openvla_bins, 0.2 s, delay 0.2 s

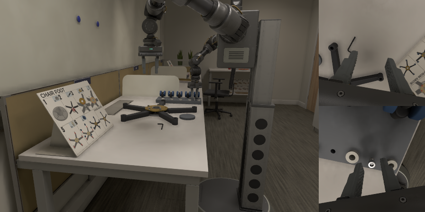R 290 -79 1882, 0 97 23, 95 -7 29, 30. L -44 -172 1119, 0 97 23, -97 5 -23, 50. Base. Camera 429, 0 -97 -24

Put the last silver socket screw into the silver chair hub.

128 129 128 128 128 128 70 128 128 128 128 128 128 116 128 128 128
